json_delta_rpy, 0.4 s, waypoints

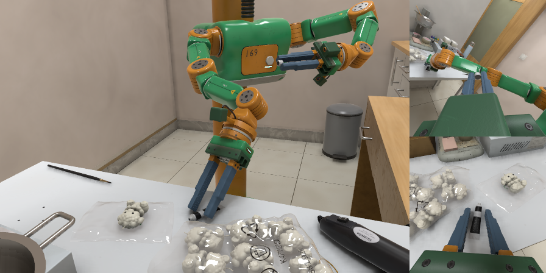R 551 -381 718, 35 -66 -66, -91 -40 -8, 30. L 378 -89 928, -4 -100 1, -76 4 65, 13. Camera 986 -540 1039, -87 34 -37, 38 92 -5

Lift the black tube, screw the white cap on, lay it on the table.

{"right": {"position": {"x": 1.0, "y": -1.0, "z": -0.9}, "rotation": {"roll": -0.5, "pitch": 1.2, "yaw": 0.0}, "grip": 0.33}, "left": {"position": {"x": 0.0, "y": 0.1, "z": 0.2}, "rotation": {"roll": 0.5, "pitch": -0.1, "yaw": 0.2}, "grip": 0.13}}
